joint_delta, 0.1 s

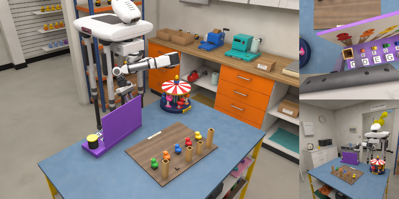R joints -12 111 81 139 -91 -100 -134, 485 -257 1038, 46 6 -88, 12 -99 0, 26. Torso joints 671. Base. Camera 1500 -1070 1846, -61 60 -52, 70 72 0

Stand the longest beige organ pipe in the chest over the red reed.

R506490527507524508489493 B500500500
